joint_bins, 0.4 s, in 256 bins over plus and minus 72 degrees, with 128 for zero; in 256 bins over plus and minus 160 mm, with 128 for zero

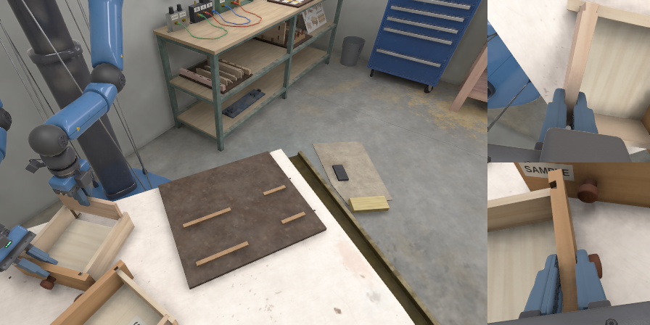R joints 20 11 77 37 -70 113, 583 -268 812, 50 41 -76, 64 -77 0, 20. L joints -41 27 73 0 -100 80, 467 -122 865, 0 0 -100, 64 -77 0, 11. Torso joints 716. Base. Camera 1145 -55 1511, -57 42 -70, 60 80 0

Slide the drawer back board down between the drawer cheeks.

128 128 128 128 128 128 0 128 128 120 128 136 128 0 128 128 128 128
